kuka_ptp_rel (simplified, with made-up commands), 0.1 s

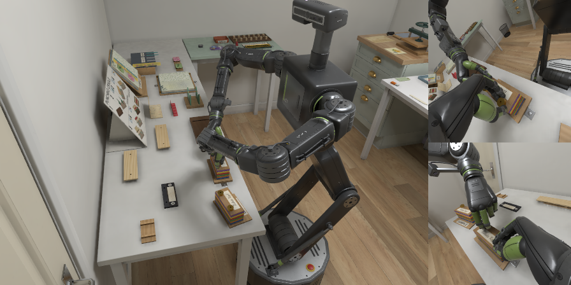R joints 79 58 -114 119 76 -8 50, 370 -62 79, -30 65 -70, 90 43 2, 0, tips 16 41 124, 23 50 125, 5 45 121, -10 41 61, -21 40 55. L joints 84 31 -100 95 118 -58 -66, 397 33 80, 0 1 -100, 46 89 1, 15, tips 15 -32 124, 24 -61 125, 6 -63 125, -10 -43 56, -22 -42 51. Torso joints 472. Base. Camera 636 1000 927, -18 -78 -60, -98 21 1

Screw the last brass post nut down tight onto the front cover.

R: PTP_REL {A1 -0.14, A2 -0.05, A3 -0.01, A4 -0.10, A5 -0.09, A6 0.10, A7 -0.02}
L: PTP_REL {A1 -0.36, A2 -3.58, A3 0.57, A4 -4.47, A5 0.84, A6 -7.25, A7 -9.49}
L: GRIP(0.7)
L: SET_thumb({thumb_x 0.0, thumb_y 1.0, thumb_z 0.0})
SET_torso({t1 1.0})
